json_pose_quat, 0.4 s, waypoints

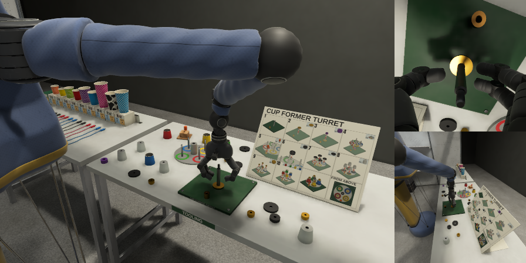R 620 -440 51, -1 -2 -100, -24 97 -2, 48, tips 0 -36 159, 15 35 160, -15 35 161. Base. Camera -248 -944 710, 75 53 -40, 57 -82 -2
{"arm": {"position": [0.620, -0.440, 0.051], "rotation": [0.004, 0.122, -0.992, 0.009], "gripper": 0.048, "thumb": [0.000, -0.036, 0.159], "index": [0.015, 0.035, 0.160], "middle": [-0.015, 0.035, 0.161]}, "base": [0.000, 0.000, 0.000]}

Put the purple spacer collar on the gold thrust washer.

{"arm": {"position": [0.619, -0.441, 0.140], "rotation": [0.001, 0.122, -0.992, 0.002], "gripper": 0.049}}
